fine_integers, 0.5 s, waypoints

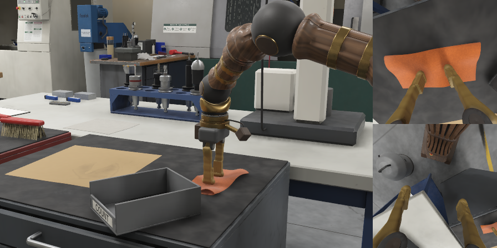R 363 14 1032, 0 0 -100, 0 100 0, 100. L 542 444 897, 1 0 -100, -71 70 0, 42. Camera -406 832 1250, 92 -31 -22, -32 -95 0
36343,1423,103187,12,-31405,31,10000,54224,44408,89711,-12115,28857,0,4173

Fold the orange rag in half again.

36429,1472,103142,11,-31405,31,10000,51821,41397,89462,-7283,30471,-19,4175
